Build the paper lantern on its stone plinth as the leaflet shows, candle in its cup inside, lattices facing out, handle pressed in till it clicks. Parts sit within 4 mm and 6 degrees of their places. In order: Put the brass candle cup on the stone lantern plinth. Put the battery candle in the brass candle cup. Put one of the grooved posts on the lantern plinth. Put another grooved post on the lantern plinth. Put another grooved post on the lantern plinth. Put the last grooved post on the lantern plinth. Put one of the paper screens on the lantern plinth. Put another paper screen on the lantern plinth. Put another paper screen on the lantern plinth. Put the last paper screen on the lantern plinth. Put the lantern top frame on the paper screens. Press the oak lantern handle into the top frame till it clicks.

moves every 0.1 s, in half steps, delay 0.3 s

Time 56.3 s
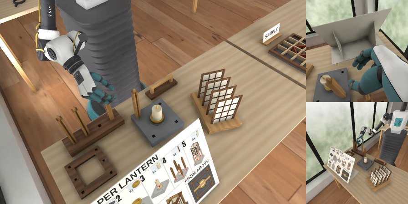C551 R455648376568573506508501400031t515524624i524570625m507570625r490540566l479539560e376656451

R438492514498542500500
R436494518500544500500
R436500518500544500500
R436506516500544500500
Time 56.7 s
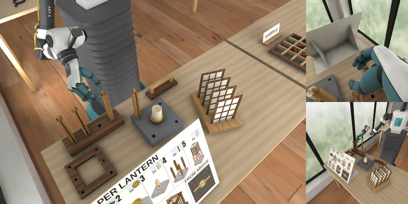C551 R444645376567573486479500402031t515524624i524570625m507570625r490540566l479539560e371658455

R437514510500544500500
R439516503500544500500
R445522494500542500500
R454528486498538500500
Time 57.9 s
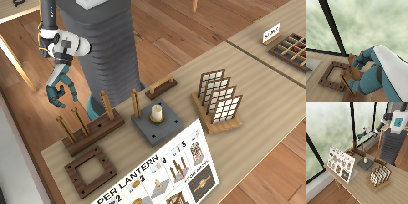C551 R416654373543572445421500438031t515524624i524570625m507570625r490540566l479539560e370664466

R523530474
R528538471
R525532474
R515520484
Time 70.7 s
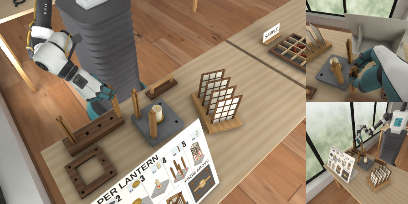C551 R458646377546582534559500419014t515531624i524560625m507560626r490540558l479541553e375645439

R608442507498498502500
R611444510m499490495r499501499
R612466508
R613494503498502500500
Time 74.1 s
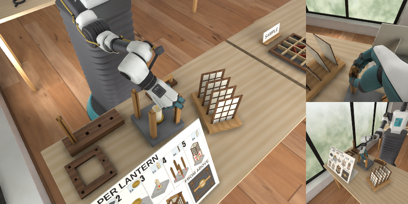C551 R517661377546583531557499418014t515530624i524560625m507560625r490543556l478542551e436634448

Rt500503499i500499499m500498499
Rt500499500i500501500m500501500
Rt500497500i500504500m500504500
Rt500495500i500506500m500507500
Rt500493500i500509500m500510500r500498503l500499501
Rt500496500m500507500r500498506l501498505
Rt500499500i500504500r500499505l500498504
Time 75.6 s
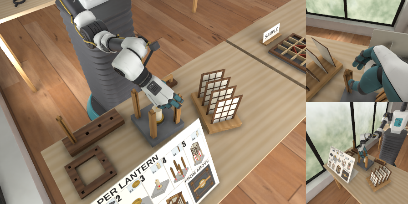C551 R512653374546583530556499417032t515524625i524570625m507570625r490541564l479539559e434633446

R409476506502538498500r500499501
R404486501503540497500
R401496496503540495500
R396504493503540493500
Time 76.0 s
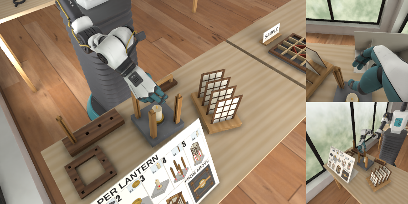C551 R498646374552583521539498408032t515524625i524570625m507570625r490541565l478539560e428641448

R392512493503540493500
R391516498501540494500
R390522502501540494500
R392526510499540494500
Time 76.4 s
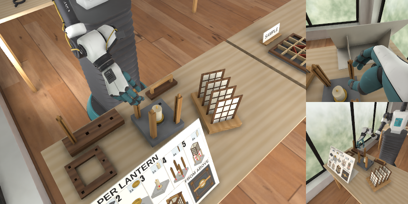C551 R479646372559580507512499401032t515524625i524570625m507570625r490540566l478539560e415651451

R393530516499540496500
R394534522499540496500
R397534523500540498500
R397534525500540498500
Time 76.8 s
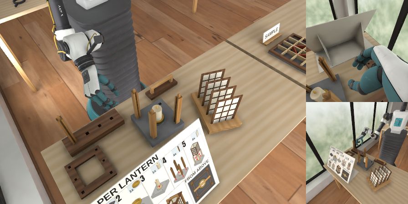C551 R457650372562578490485499401032t515524625i524570625m507570625r490540566l478539560e397660456

R399534523500540498500
R400532518499540496500
R403528507499540496500
R406524492497540497500
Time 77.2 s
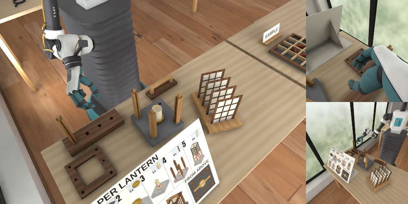C551 R436658376559576473459499409032t515524625i524570625m507570625r490540566l478539560e377664464

R410520475497540495500
R421514458495536495500
R435510447495532495500
R460512450495524495500
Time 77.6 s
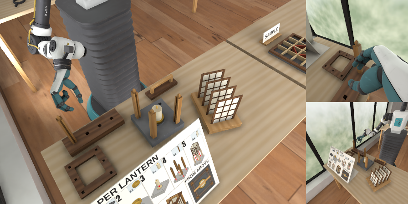C551 R417663376551574457436500423032t515524625i524570625m507570625r490540566l478539560e358661468

R481512461497516497500
R496508480
R501500494
hold
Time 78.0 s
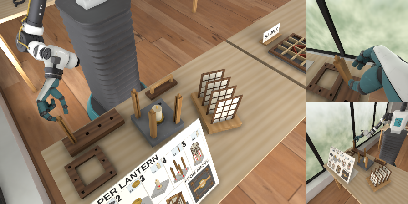C551 R405666366545571445422500437032t515524625i524570625m507570625r490540566l478539560e350655464

hold
R513514487
R525530474
R532540468
R527534473
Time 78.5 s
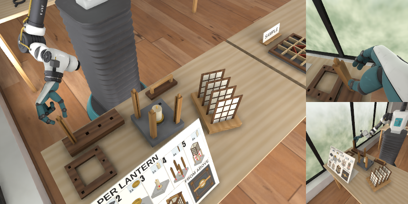C551 R405667364544571444421500438032t515524625i524570625m507570625r490540566l478539560e351655464

R517520484
R507506494498500500500
hold
hold
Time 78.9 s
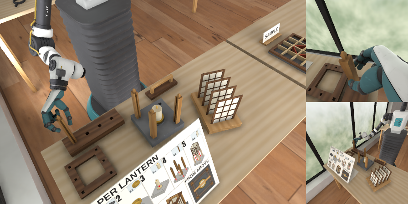C551 R409674358544571445421500438032t515524625i524570625m507570625r490540566l478539560e362660464

Rt500505500i500496500m500495500
hold
Rt500505500m500495500
Rt500505500i500496500m500495500
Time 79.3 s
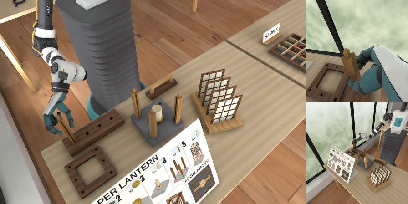C551 R410675357543571444421500438032t515524625i524570625m507570625r490540566l478539560e364661464

Rt500504500m500495500
Rt499504500i500496500m500495500
Rt499500500i500496501m499500500
Ri500496500
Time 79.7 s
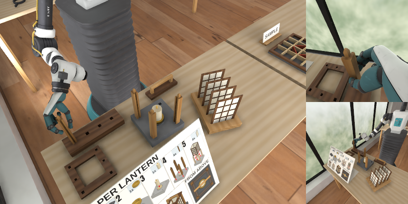C551 R410675357543571444421500438021t516529625i524566625m507565625r490540566l478539560e364661464

Rt500504499i500500499m500498499
Rt501511497i499498498m500494498r500500499l500500499
Rt502517495i499495498m500492497r500500497l501500497
Rt502519494i499492498m499491497
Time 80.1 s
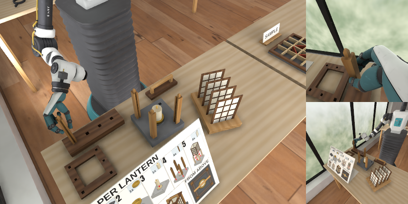C551 R410675357543571444421500438018t515529625i524562626m506563626r490540566l478539560e364661464

R500492502r500500497
R500470502m500490496r500500497l501501497
R499448504
R494436518500502500500r500500497
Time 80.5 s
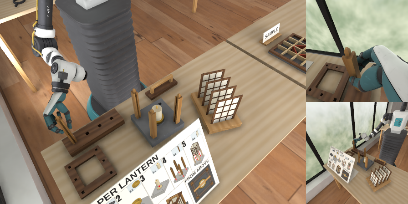C551 R410675357543571444421500438015t515532624i524562625m506562625r490540564l479539558e364661464

R484442536500504500500r500501497l500500498
R471454562500508500500
R462464576500510500500r500501497l500500498
R465472573500512500500
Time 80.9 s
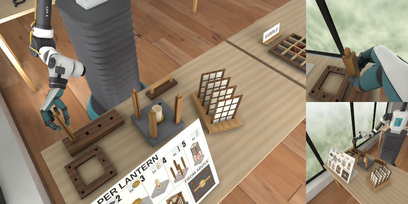C551 R409668358543571444421500439015t515532624i524562625m507562625r490540561l479540555e362659462

R475478555500508500500
R488488529500506500500r500501499l500501499
hold
R502498502
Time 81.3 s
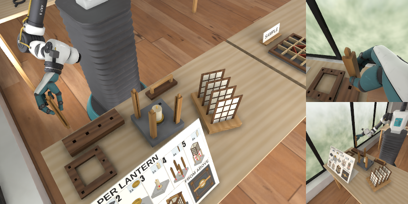C551 R403660371540570441417500444015t515532624i524562625m507562625r490541557l479540553e349655465

Rr499501499l500501499
hold
hold
hold
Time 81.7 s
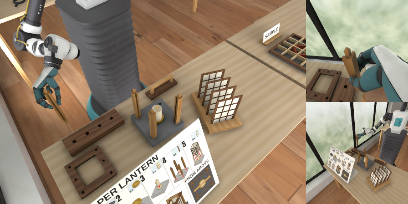C551 R401659374538570440416500446015t515532624i524562625m507562625r490542557l478541552e347654466

R504498499
hold
hold
hold
hold
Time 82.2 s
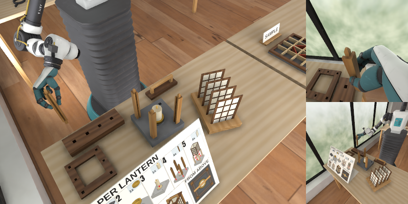C551 R401659374538570440416500446015t515532624i524562625m507562625r490542556l478542551e347654466

B502504500
B505513500
B509523500
B512532500
B516540500
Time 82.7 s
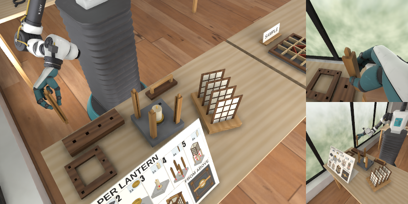C551 R401659374539570440416500446015t515532624i524562625m507562625r490542556l478542551e348654466

B519548500
B522555500
B523560500
B525564500
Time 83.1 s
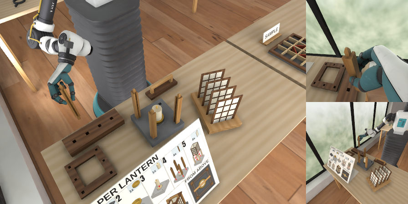C551 R416659380538570440416500446015t515532624i524562625m507562625r490542556l478542551e360655471

B526567501
B526568501
B526569500
Rt503518495m498490496r500501500 B526566500
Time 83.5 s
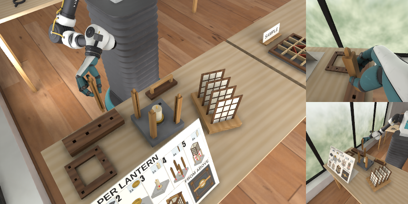C551 R441659389538570440416500446015t515532624i524562625m507562625r490542556l478542551e384654480

B525564500
B524561500
B521555500
B519548500
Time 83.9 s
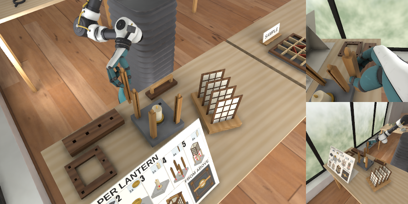C551 R469659400538570440416500446015t516532625i524562625m506561625r490543556l478542551e411654490

B515540500
B512532500
Rt501518494 B509523500
B506514500
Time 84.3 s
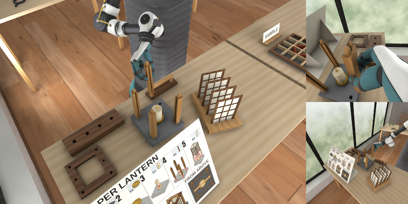C551 R491659408538570440416499446015t517532625i524562625m505561625r490543556l478542551e434654499

hold
hold
hold
hold
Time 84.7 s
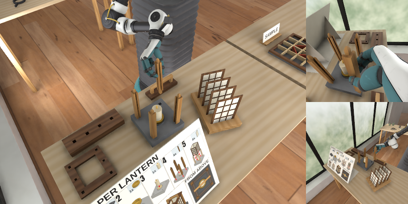C551 R499659412538571440416499446015t517532625i524562625m505561625r490543556l478542551e444653503

Rt500518494m500492496
hold
hold
hold
